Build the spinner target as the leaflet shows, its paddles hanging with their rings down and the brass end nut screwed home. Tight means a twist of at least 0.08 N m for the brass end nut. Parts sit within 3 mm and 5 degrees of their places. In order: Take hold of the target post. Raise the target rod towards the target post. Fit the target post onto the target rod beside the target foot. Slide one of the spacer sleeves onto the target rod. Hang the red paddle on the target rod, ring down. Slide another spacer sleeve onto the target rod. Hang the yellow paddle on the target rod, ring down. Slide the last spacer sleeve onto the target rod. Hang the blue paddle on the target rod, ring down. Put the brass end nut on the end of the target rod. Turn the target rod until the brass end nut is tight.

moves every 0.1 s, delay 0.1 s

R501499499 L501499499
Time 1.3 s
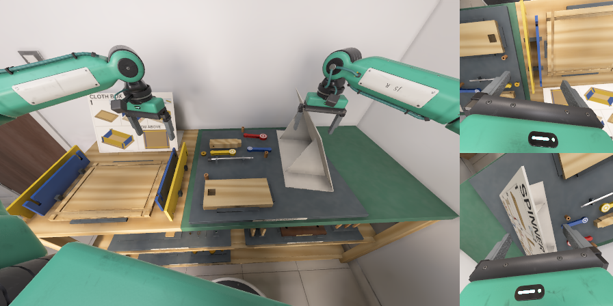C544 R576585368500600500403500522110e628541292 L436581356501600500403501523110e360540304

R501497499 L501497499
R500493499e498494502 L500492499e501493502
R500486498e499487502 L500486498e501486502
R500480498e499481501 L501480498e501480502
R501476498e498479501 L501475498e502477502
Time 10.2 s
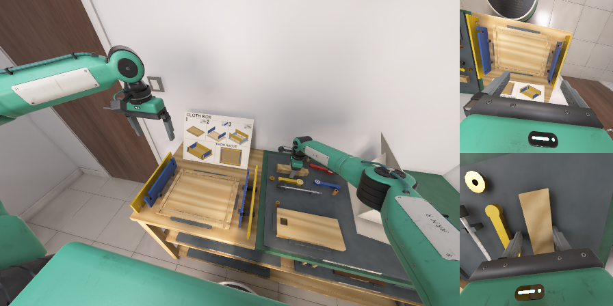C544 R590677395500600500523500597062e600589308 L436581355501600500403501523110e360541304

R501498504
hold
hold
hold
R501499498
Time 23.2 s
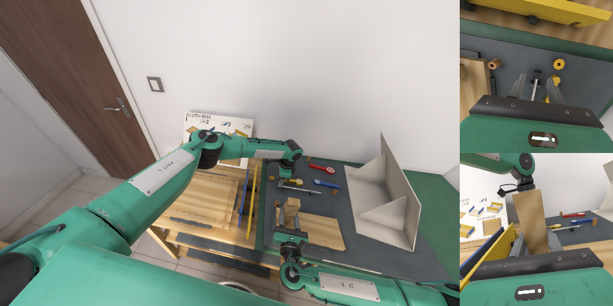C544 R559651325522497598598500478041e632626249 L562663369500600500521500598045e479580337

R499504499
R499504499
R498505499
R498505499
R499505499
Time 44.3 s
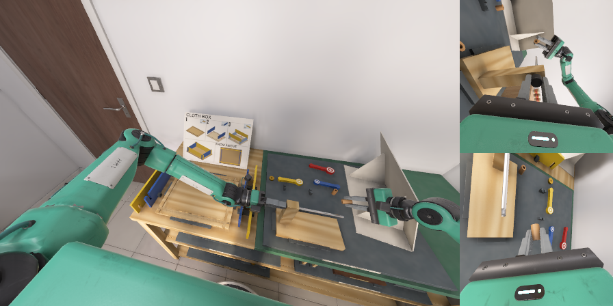C543 R614639323459572557501439579016e660571207 L552638324598502479495405468023e422584344

R502504466497503518500
R498505471498502516500
R493503483499502511500
R489500496
R489499501
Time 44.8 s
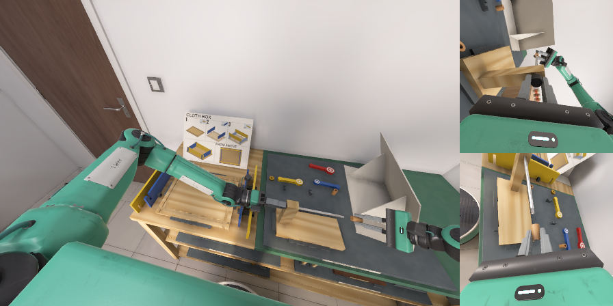C543 R612642311446562557519443580016e659561202 L552638324598502479495405468023e422584344

R493499500
R496499499
hold
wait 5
R498499499
R496499500
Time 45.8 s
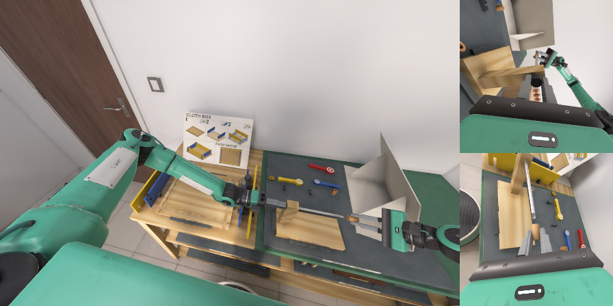C543 R610642311446562556519443580016e659562202 L552638324598502479495405468023e422584344

R494499501
R494499501
R494499501
R494499501
R493499500
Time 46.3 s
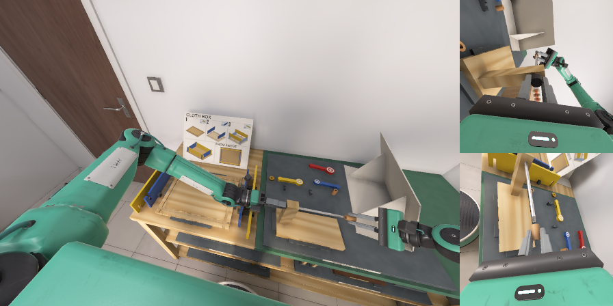C543 R608642312446562556519443580016e660564202 L552638324598502479495405468023e422584344

R493499500
R493498500
R495498500
hold
hold
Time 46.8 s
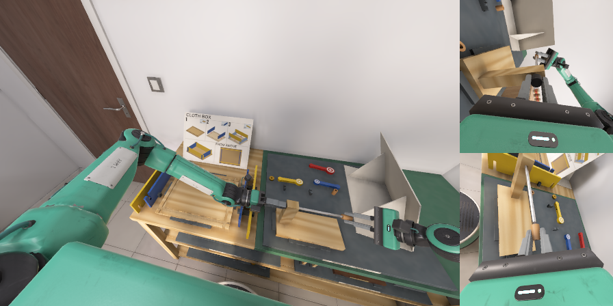C543 R605642313446562556519444580016e660565203 L552638324598502479495405468023e422584344

R485499502
R470498505
R462498507
R459498508
R458498508501499501500
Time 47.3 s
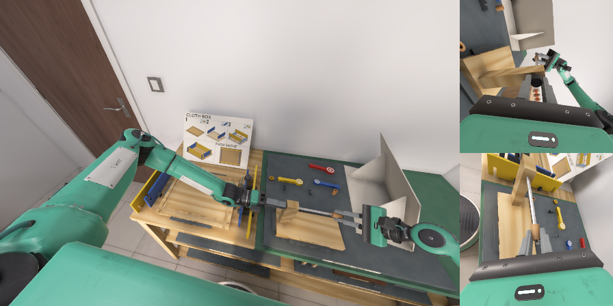C543 R593642315446562556518444580016e660575208 L552638324598502479495405468023e422584344

R458498508
R459498507
R460498507e494531523
R468498506e494526519
R478498504
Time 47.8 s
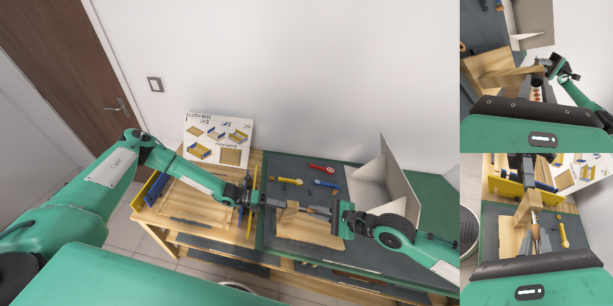C543 R571641320445562556518443580016e657591218 L552638324598502479495405468023e422584344

R489498501
R496499499
hold
hold
R499499499500500500522
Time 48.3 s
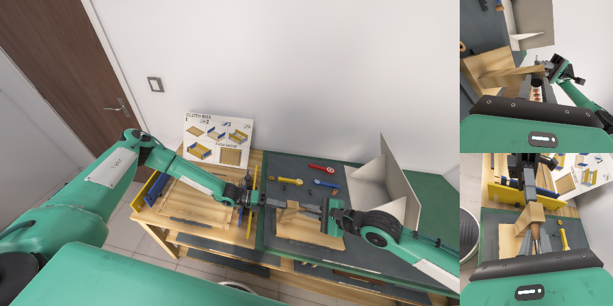C543 R568641321445562556518443580016e656594219 L552638324598502479495405468023e422584344

R501497497
R508489490
R516481485500499498500
R524475491502494492500
R530474502504488485500
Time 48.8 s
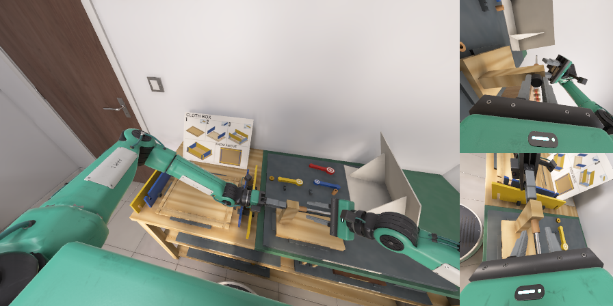C543 R575634317446564555512441580038e659583214 L552638324598502479495405468023e422584344

R530478513505484480500
R527483520506482477500
R524488523505480477500
R522491523504479477500
R520495522503479478500
